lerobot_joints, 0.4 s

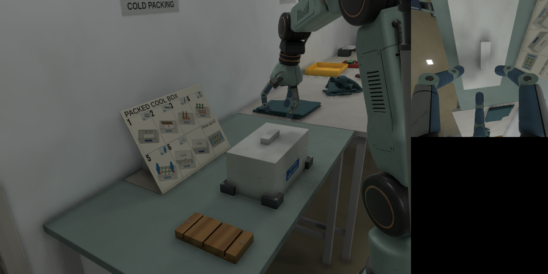R joints 46 0 101 12 61 -19, 336 -300 254, 16 -11 -98, 85 -49 19, 65, tips 0 -41 147, 35 20 147, -35 21 146. Torso joints 147. Base. Camera -34 622 566, 55 -75 -38, -82 -57 -6
{"j1.pos": 45.6, "j2.pos": -0.2, "j3.pos": 100.8, "j4.pos": 11.9, "j5.pos": 60.7, "j6.pos": -18.9, "grip.pos": 46, "thumb_x.pos": 0.0, "thumb_y.pos": -40.5, "thumb_z.pos": 146.9, "index_x.pos": 35.1, "index_y.pos": 20.3, "index_z.pos": 146.7, "middle_x.pos": -35.1, "middle_y.pos": 20.5, "middle_z.pos": 146.2, "t1.pos": 146.9, "forward.pos": 0.0, "left.pos": 0.0, "turn_left.pos": 0.0}

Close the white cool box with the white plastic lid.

{"done": true}
